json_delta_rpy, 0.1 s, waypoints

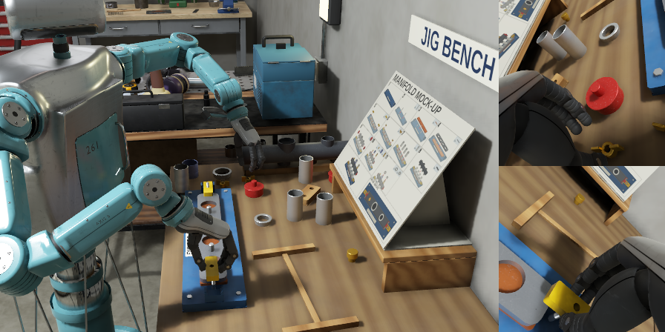R 505 -239 83, 0 0 -100, 94 35 0, 20, tips 15 28 124, 21 62 125, 5 63 125. L 436 288 59, -1 0 -100, -83 55 1, 35, tips 15 -21 124, 21 -71 125, 4 -71 125. Base. Camera 809 -1063 713, -24 87 -43, 97 26 -1

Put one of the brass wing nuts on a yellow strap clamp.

{"right": {"position": {"x": 0.3, "y": 0.0, "z": -0.6}, "rotation": {"roll": 0.1, "pitch": -0.1, "yaw": 0.1}, "grip": 0.05, "thumb": {"thumb_x": 2.0, "thumb_y": 19.7, "thumb_z": -6.0}, "index": {"index_x": -0.8, "index_y": -12.6, "index_z": -4.2}, "middle": {"middle_x": 0.2, "middle_y": -6.6, "middle_z": -2.4}}, "left": {"position": {"x": -0.3, "y": -0.2, "z": -2.8}, "rotation": {"roll": 0.2, "pitch": -0.6, "yaw": 0.4}, "grip": 0.29, "thumb": {"thumb_x": 1.0, "thumb_y": -7.1, "thumb_z": -2.0}, "index": {"index_x": 0.0, "index_y": 4.7, "index_z": -1.0}, "middle": {"middle_x": 0.0, "middle_y": 2.4, "middle_z": -1.0}}, "base": {"forward": 0.0, "left": 0.1, "turn_left": 0.0}}
